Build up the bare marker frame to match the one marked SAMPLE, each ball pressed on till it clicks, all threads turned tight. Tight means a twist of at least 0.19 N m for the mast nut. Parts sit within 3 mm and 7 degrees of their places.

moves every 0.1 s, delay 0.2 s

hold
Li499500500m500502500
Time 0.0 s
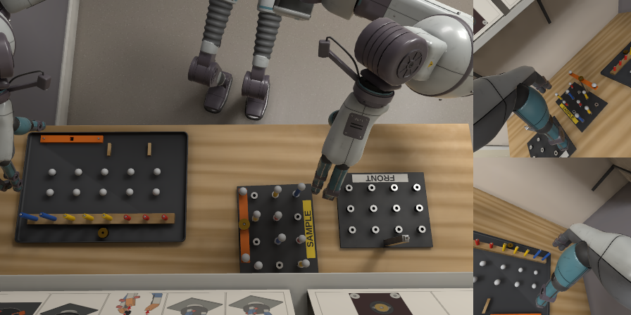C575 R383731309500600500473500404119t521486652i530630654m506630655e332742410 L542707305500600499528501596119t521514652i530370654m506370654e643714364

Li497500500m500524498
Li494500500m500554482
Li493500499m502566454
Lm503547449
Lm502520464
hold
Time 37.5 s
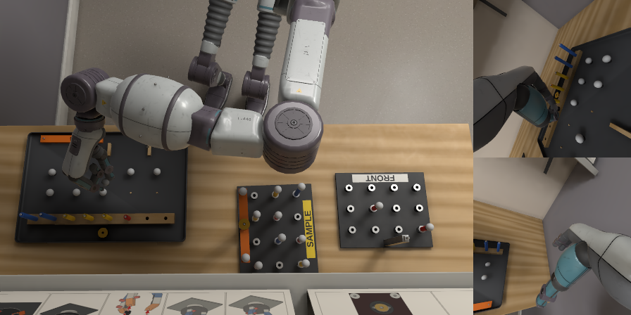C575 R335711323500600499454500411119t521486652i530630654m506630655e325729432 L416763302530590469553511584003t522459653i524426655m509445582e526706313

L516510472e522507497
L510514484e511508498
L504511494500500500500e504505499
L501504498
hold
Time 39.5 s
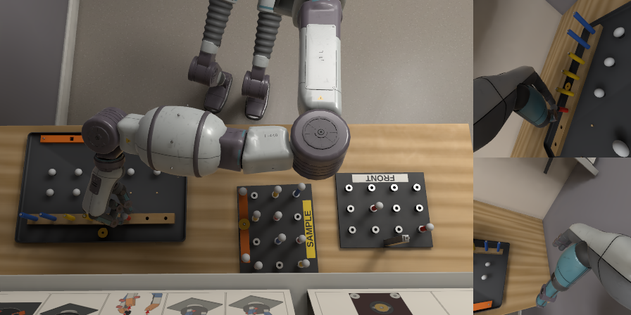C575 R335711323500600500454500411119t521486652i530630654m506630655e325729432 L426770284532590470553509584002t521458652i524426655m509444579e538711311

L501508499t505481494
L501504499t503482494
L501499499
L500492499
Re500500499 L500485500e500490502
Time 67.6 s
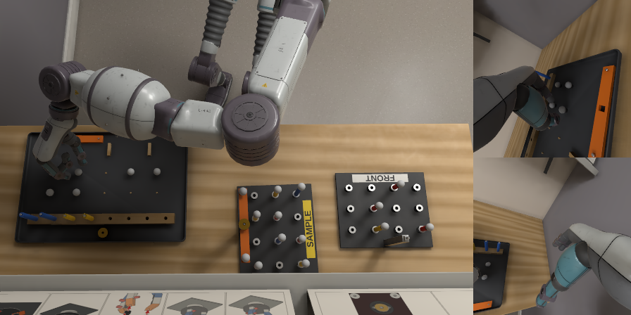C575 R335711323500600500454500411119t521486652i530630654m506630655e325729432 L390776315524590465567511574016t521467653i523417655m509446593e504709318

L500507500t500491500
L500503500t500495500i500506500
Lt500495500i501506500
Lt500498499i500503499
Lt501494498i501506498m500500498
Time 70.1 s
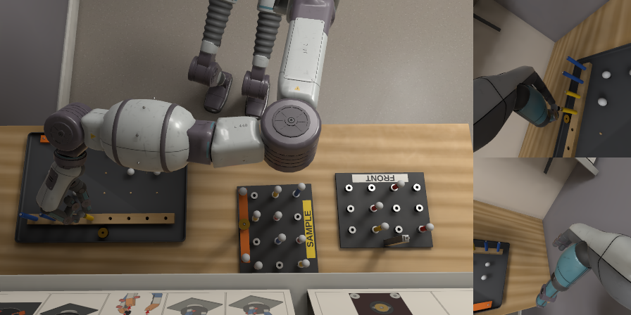C575 R335711323500600499454500411119t521486652i530630654m506630655e325729433 L403761284524591465567510574003t521458653i524425654m509445579e523704314

L499505499
L500505500
L501504500
L500504500
hold
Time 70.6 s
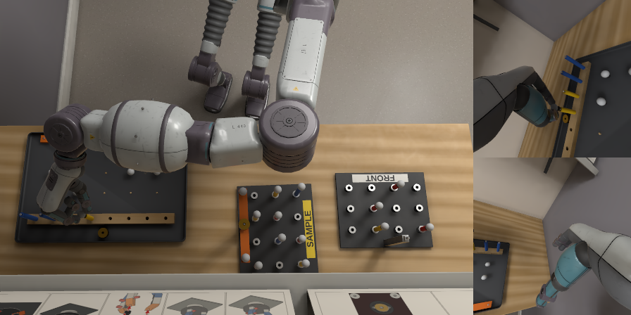C575 R335711323500600500454500411119t521486652i530630654m506630655e325729433 L402763284525590465567510574003t521458653i524425654m509445579e522705314

hold
hold
L500504500t502489496i501510497m500499500
L501508500t503482494i503517495
L500510500t503480494i503519494
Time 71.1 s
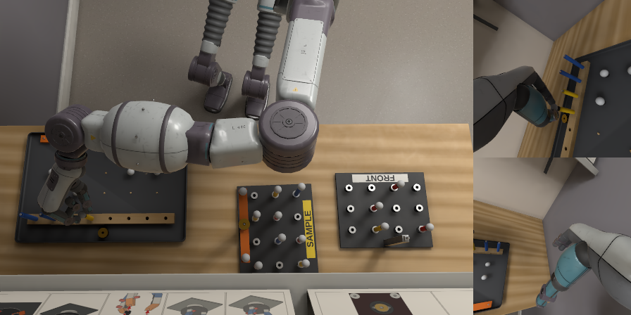C575 R335711323500600500454500411119t521486652i530630654m506630655e325729433 L402763284525590465567510574003t521458653i524425654m509445579e522706314

L500511500t504481494
L500511499
L501509499i503520493
L501505499
L500499499
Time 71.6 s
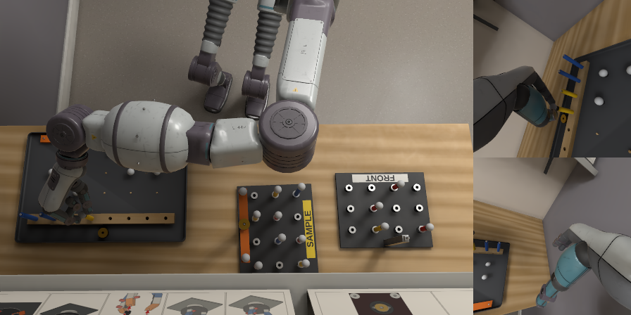C575 R335711323500600499454500411119t521486652i530630654m506630655e325729433 L402764284525590465567511574001t519456652i524425655m509444579e522707314

L500492499e500493501
L500486500t503482494m500500499e501490502
L500482500e501490502
L501486501e500491502
L500491500e501495501
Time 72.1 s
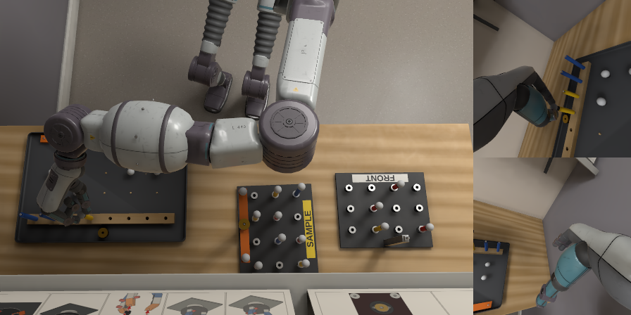C575 R335711323500600500454500411119t521486652i530630654m506630655e325729433 L402762284525590465567510574002t521457652i524425655m509444579e523705314

hold
hold
hold
hold
L502487500t502483494i503518493
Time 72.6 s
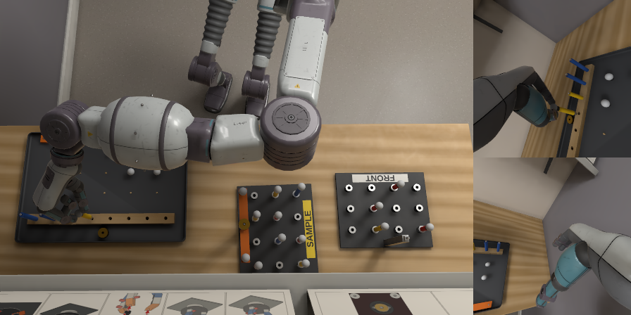C575 R335711323500600500454500411119t521486652i530630654m506630655e325729433 L402758284525590465567510574002t520457652i524425655m509444578e523703315

L505472500t502485495i503516494
L512458501t502486496i503515495e511477504
L521454503500499500500t502487496i502513496e520474504
L532455504t502488496i501512496e530476503
L540460504e536481502
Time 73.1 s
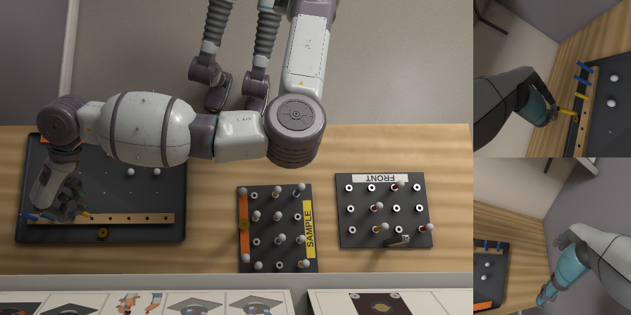C575 R335711323500600500454500411119t521486652i530630654m506630655e325729433 L405748284525590465567510574002t520457652i524426654m509444578e525698315

L546466504501499500500t503488497i502511497e542485502
L550471504501498500500e545487503
L553476505e549488505
L555480505500498499500e550491506
L557484505500497499500i501511497e551495507
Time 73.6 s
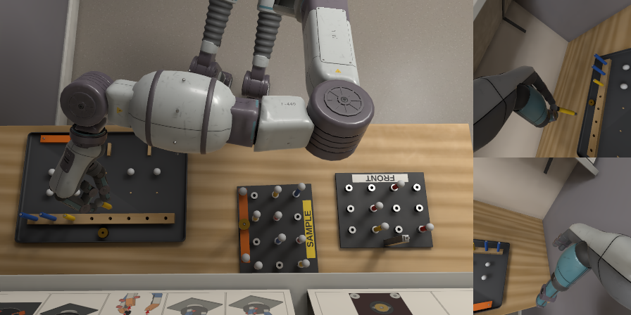C575 R335711323500600500454500411119t521486652i530630654m506630655e325729433 L425728286525590465565510575002t520458653i524425655m509444578e545688317

L557486505501497500500e551498509
L557489505501497500500t502489497e552500511
L558491506e552500514
L558492506501497499500
L558493506501497500500
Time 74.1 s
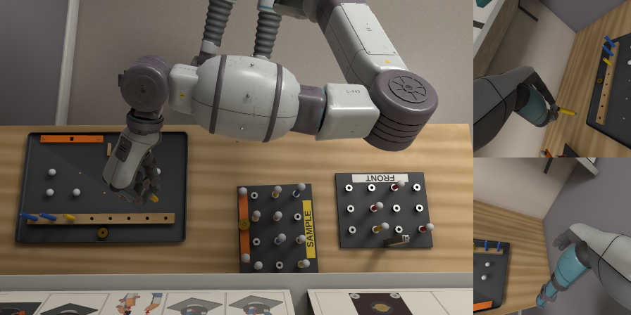C575 R335711323500600500454500411119t521486652i530630654m506630655e325729433 L454720289526590466563511577002t520457653i524425655m509444578e572686321

L558495505501497500500e551508519
L558496505500497499500e552508522
L558497505500497499500e550510524
L558498506501497500500e549514526
L559499506501497500500e548515529
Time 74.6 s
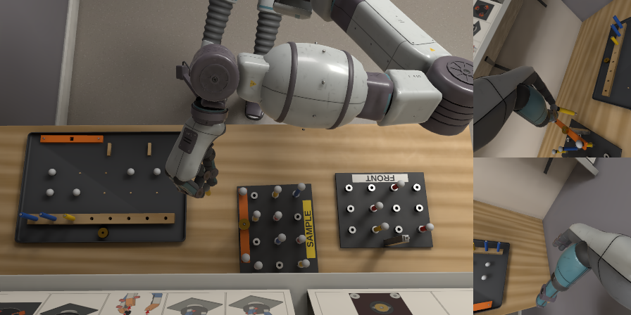C575 R335711323500600500454500411119t521486652i530630654m506630655e325729433 L483716292527590466559512580003t519458653i524425655m509444578e599689331

L559499506501497500500e546519530
L558499505500497500500e544528528
L557500505500497500500
L558502505500496500500
L558502505
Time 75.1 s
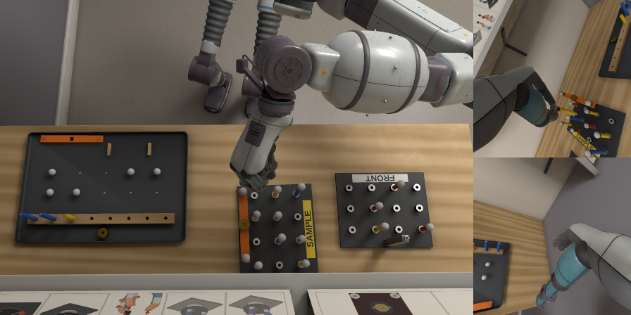C575 R335711323500600500454500411119t521486652i530630654m506630655e325729433 L513716296528590468555512582003t519458653i524425655m509444578e624700346

L558502506501497500500
L558503506501497500500
L557505506500497500500
L557506505500497500500
L557507505500497500500
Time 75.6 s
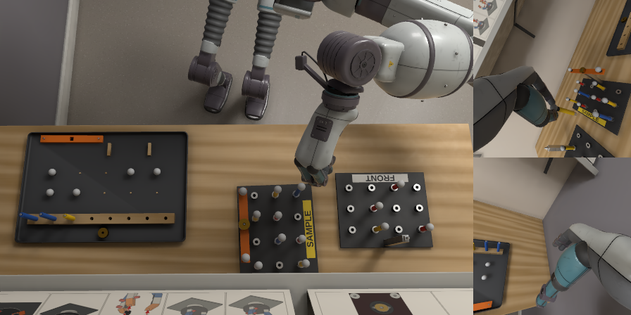C575 R335711323500600500454500411119t521486652i530630654m506630655e325729433 L543717299529591469551513585003t519458653i524425655m509444578e644713367

L557508505500497500500
L557510506
L557511505500498500500e518524551
Re500502499 L556515505500498500500e514526550
L555518505500498500500e510526550
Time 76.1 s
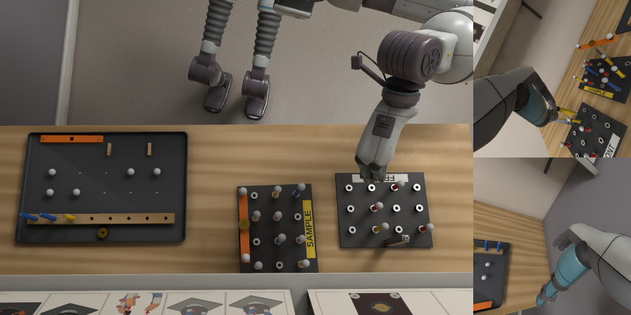C575 R335711323500600500454500411119t521486652i530630654m506630655e325729433 L573720302530591470547513587003t519458653i524425655m509444578e657725393

L553521505500498500500e509525550
L552526505500498500500
L547533505500498500500
L541539504e501520546
L531544503e499519540
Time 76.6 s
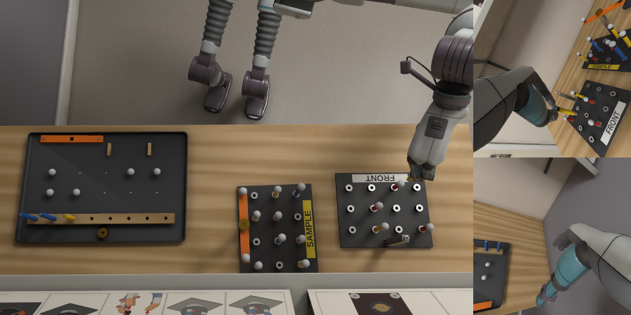C575 R335711323500600500454500411119t521486652i530630654m506630655e325729433 L601730305531591471544513589003t519458653i524425655m509444578e662737419

L522546502
L511540502
L504530501
L500516500
hold
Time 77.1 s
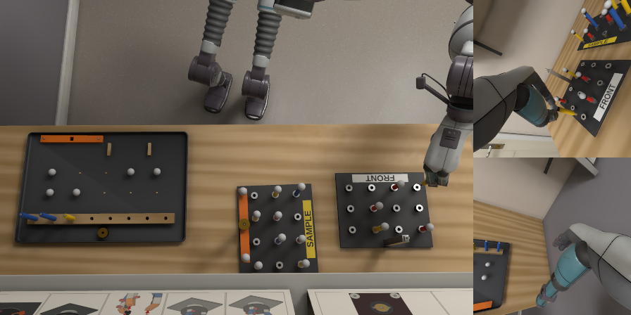C575 R335711323500600500454500411119t521486652i530630654m506630655e325729433 L616752306531591472543513589003t519458653i524425655m509444578e662744438

hold
hold
hold
L501503500499499501500e499505502
L502506500
L501508500
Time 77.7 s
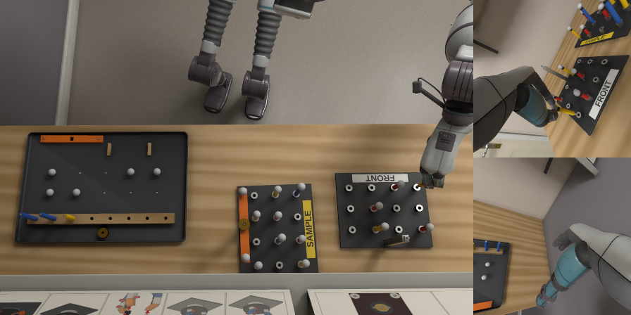C575 R335711323500600500454500411119t521486652i530630654m506630655e325729433 L616756306532590471543513589003t519458653i524425655m509444578e662744440

L500507500
L500506500
L500506500
hold
hold
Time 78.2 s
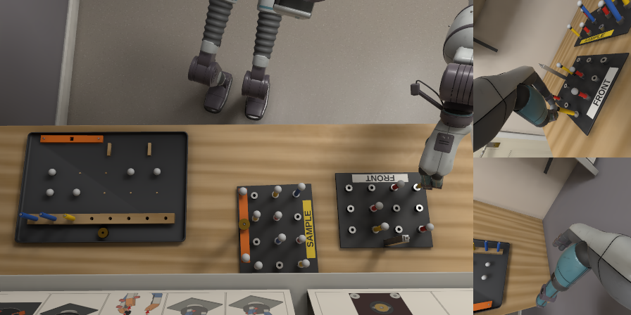C575 R335711323500600500454500411119t521486652i530630654m506630655e325729433 L617759306531590471542514589003t519458653i524425655m509444578e661746442

hold
L500503500
L500506500t501491498i501508498
L500506500t500497499i500503499
L500504500t500501500i500499500
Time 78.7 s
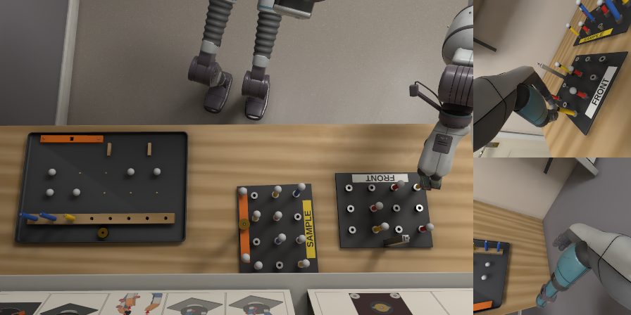C575 R335711323500600500454500411119t521486652i530630654m506630655e325729433 L616761306531590471542514589003t519458653i524425655m509444578e661746442

hold
Lt501501500i500499500
hold
L500499500t501503500i500497500
L500488500t501507500i499493500m500502503e500503495
L497476500m500501505e501501490
